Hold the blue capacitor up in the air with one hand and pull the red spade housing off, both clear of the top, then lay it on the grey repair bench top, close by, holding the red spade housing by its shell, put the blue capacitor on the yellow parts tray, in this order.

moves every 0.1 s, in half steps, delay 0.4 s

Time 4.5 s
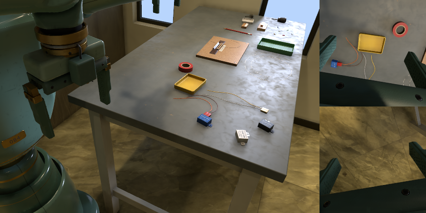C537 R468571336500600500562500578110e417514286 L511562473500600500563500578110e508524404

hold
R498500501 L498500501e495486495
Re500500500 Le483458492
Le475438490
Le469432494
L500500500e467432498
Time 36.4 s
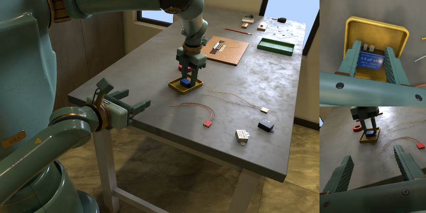C537 R490597390558518579581499441066e405601300 L535628460501600500562499422037e511533406

hold
L498478501
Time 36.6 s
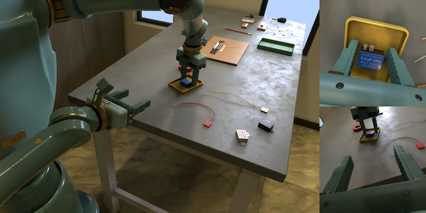C537 R490597390558518579581499441066e405601300 L535628460501600501562500422045e511533405

L498456501
L499438498
L498426499
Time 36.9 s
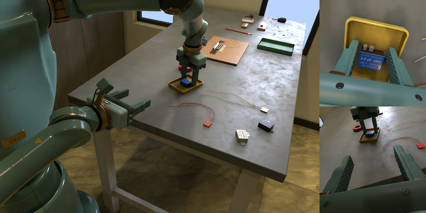C537 R490597390558518579581499441066e405601300 L535628460501600501562500422045e511533405

L498418501
L500416500
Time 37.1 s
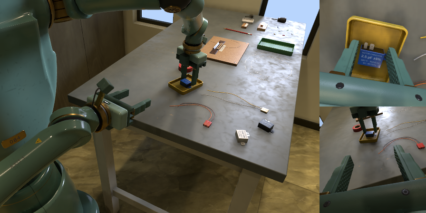C537 R491597390558518579581499441066e405601300 L535625460501600501562500422045e510532405

L500424500e481450499
L498440501
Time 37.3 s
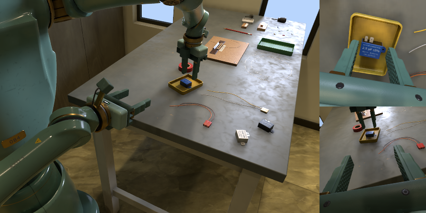C537 R491597390558518579581499441066e405601300 L535618460501600501562500422045e509528404

L498466501
L500488500
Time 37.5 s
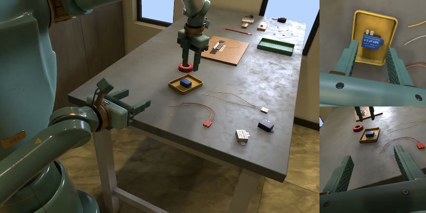C537 R491597390558518579581499441066e405601300 L535609460501600501562500422045e507522403

L500498500498500501500
L500500500
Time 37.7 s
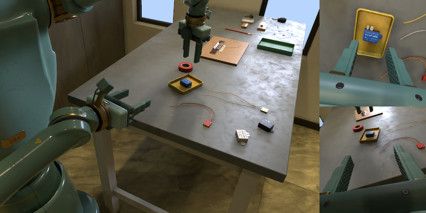C537 R490597390558518579581499441066e405601300 L535601460502600501562500422045e505516402

hold
hold
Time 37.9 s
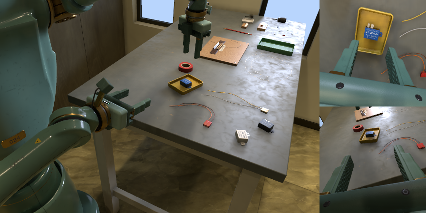C537 R490597390558518579581499441066e405601300 L534598460501600501562500422045e504514402

hold
hold
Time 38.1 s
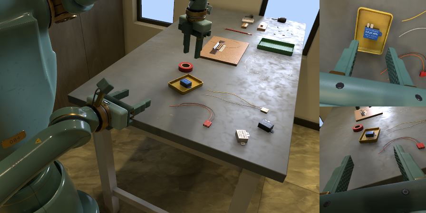C537 R491597390558518579581499441066e405602300 L535598460501600500562500422045e504513402

hold
hold
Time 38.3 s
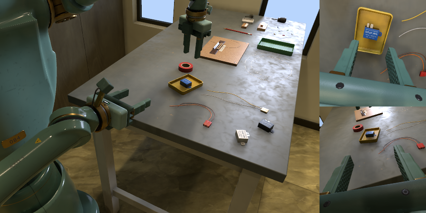C537 R490597390558518579581499441066e405602300 L535598460501600500562500422045e504513402

hold
hold
